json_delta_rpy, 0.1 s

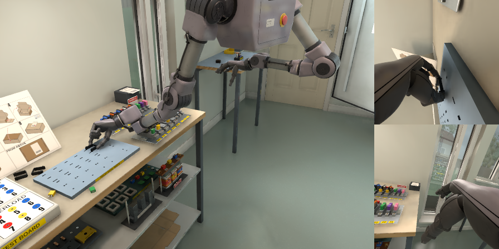R 316 -239 211, 45 38 -81, 89 -17 42, 96, tips 15 -12 123, 26 105 124, 5 106 125, -16 106 122, -40 102 103. L 490 479 29, -21 79 -58, -93 -35 -14, 19, tips 14 -22 124, 22 -68 125, 5 -44 67, -12 -41 58, -27 -38 54. Base. Camera -602 945 655, 65 -63 -44, -71 -71 -3

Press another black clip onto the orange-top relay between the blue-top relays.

{"left": {"position": {"x": 0.0, "y": 0.0, "z": 3.7}, "grip": 0.05, "little": {"little_x": -0.1, "little_y": -0.3, "little_z": -0.9}}}
